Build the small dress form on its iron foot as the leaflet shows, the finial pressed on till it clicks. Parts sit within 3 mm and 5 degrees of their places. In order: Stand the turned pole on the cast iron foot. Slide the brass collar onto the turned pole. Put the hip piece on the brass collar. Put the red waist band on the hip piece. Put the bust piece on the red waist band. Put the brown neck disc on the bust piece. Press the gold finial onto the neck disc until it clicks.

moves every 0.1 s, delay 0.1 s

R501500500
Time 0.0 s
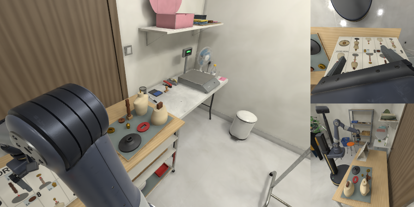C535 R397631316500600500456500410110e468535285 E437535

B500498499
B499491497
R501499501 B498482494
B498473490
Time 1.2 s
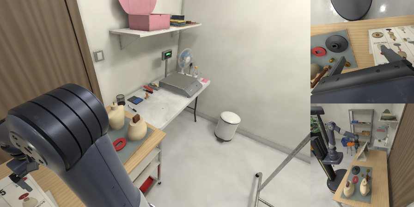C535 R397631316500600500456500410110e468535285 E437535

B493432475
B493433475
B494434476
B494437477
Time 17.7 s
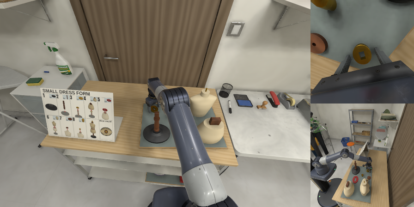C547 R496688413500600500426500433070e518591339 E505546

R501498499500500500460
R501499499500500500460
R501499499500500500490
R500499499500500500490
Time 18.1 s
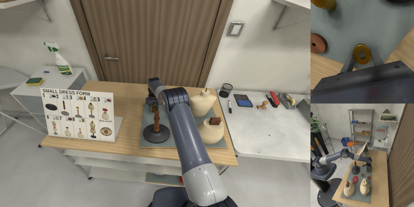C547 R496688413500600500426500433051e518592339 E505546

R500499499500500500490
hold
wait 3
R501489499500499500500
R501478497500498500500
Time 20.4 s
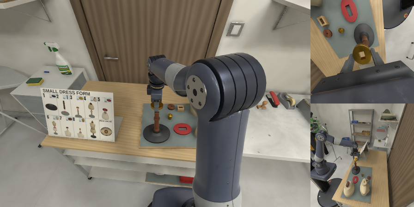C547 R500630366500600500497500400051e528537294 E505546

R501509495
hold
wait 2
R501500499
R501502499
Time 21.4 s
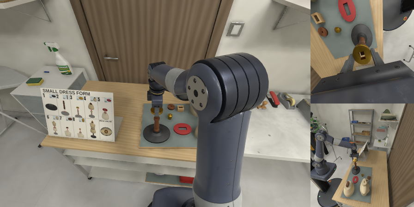C547 R500635364499600500501500400051e528536293 E505546

R501505500
R501505500
R501505499
R501505499
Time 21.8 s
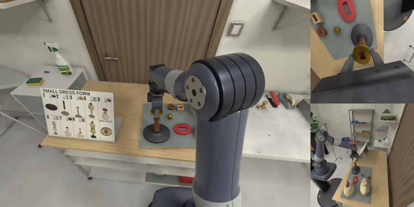C547 R500637364499600500501500400051e527537294 E505546

R501504499
R501504499
R501505499
R500505499
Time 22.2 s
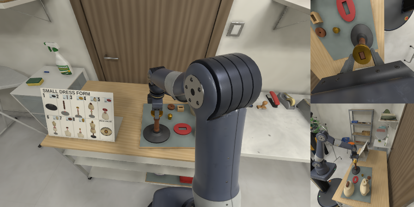C547 R500640364499600500501500400051e527538296 E505546

R500504499
R501504499
R501505500
R501505500
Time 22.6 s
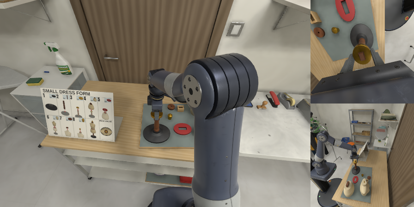C547 R500642364499600500501500400051e527538296 E505546

R501505499
R501505499
R501504499
R501504499
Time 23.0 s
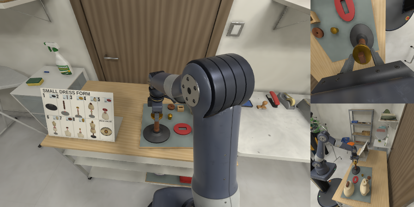C547 R500645364499600500501500400051e526539298 E505546

R501505499
R501505499
R501505500
R500505500
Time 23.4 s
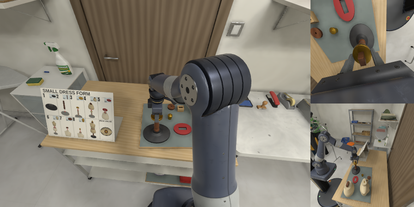C547 R500648364499600500501500400051e526540299 E505546

R500505499
R501504499
R501499499
hold
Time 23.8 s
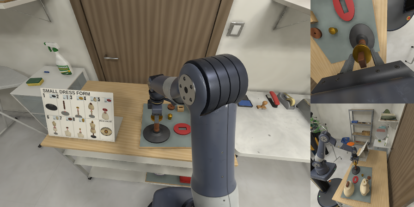C547 R500649364499600500501500400051e525540300 E505546

hold
hold
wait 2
R501499499500500500518
hold
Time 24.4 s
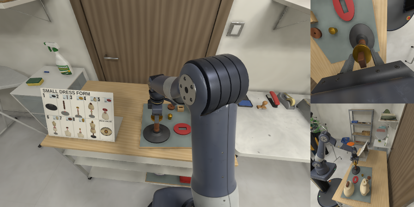C547 R500649364499600500501500400051e526540299 E505546

hold
hold
hold
hold
R501489500
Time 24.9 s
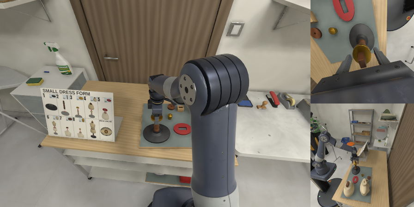C547 R500649364499600500501500400069e526540299 E505546

R501478499
R501468499
R503464499500500500497
R513469499
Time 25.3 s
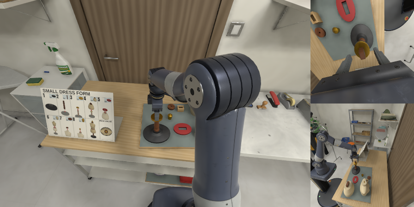C547 R501636364499600500501500400066e528537294 E505546

R525477498500500500496
R539485498
R549491498500500500496
R553495497
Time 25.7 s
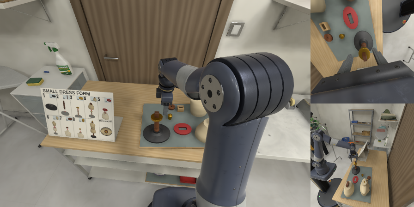C547 R516629364499600500501500400058e534534289 E505546

R554497497500500500496
R553501497
R554504496500500499500
R554506496
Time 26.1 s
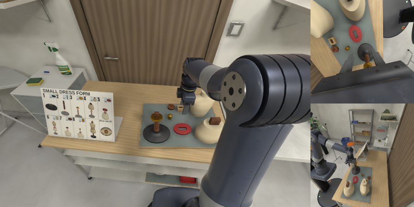C547 R539629363499600500501500400054e541533287 E505546

R553507497
R553509498500501499500
R553509498500501499497
R551511498
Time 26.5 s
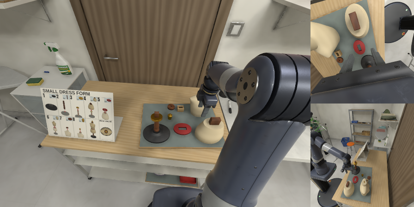C547 R560633363499600500500500400054e546533288 E505546

R548513498
R537514498
R522514499
R510509499
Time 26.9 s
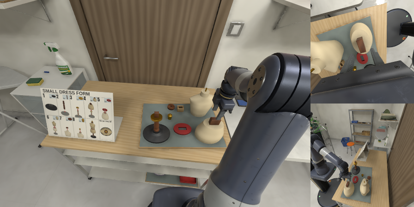C547 R578638362499600500500500400051e554536292 E505546

hold
hold
hold
hold
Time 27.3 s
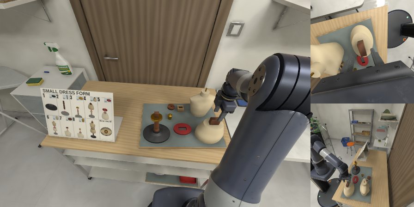C547 R579640362500600500500500400051e555537294 E505546

hold
hold
R499500500
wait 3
R501509499
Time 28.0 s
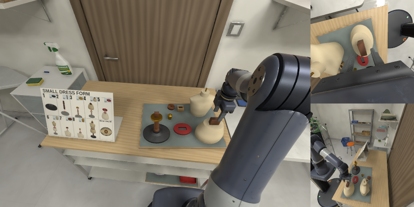C547 R579640362500600500500500400051e555537294 E505546

R502519499501499499500
R502527500
R500528500
R500525499
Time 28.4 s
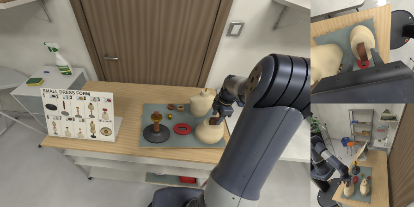C547 R580649362500600500501500400051e556539297 E505546

R500517499
R500508499
hold
hold
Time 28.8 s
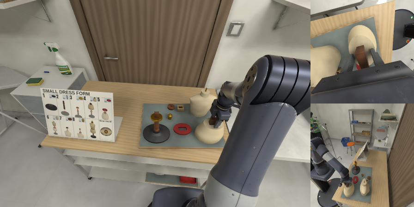C547 R580655362500600501501501400051e558541301 E505546

R500500499500500500460
R500500499500500500460
R500500500500500500460
R500499500500500500460
hold
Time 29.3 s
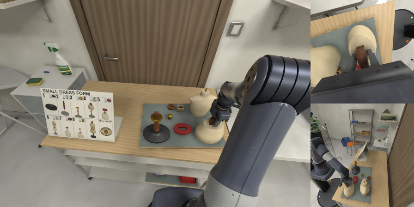C547 R580656362500600501501501400031e558541301 E505546

hold
hold
hold
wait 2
R500489499
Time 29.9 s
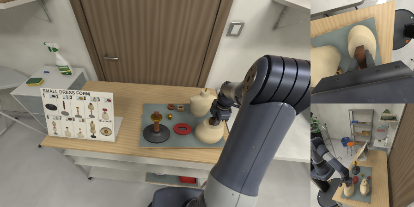C547 R580656362500600500501500400022e558541301 E505546

R498479499
R489468500
R478462501
R469461501
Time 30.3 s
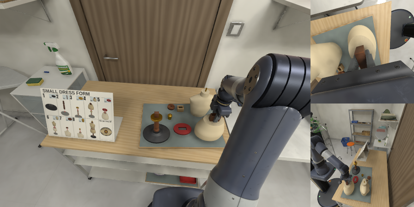C547 R576646363500600500501500400022e555538297 E505546

R464464502
R461466502
R460466501
R462465501
